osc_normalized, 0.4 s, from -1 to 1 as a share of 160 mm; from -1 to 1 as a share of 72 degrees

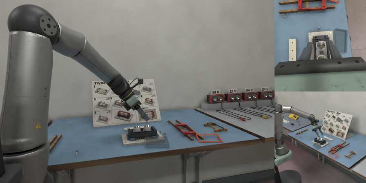R 374 -357 109, 1 -60 -80, -100 -1 0, 45. Base. Camera -323 -203 318, 98 -17 -13, -17 -98 -3

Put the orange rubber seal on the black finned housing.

[-0.045, -0.109, 0.004, 0.000, 0.000, -0.014, 0.27, 0.000, 0.000, 0.000]
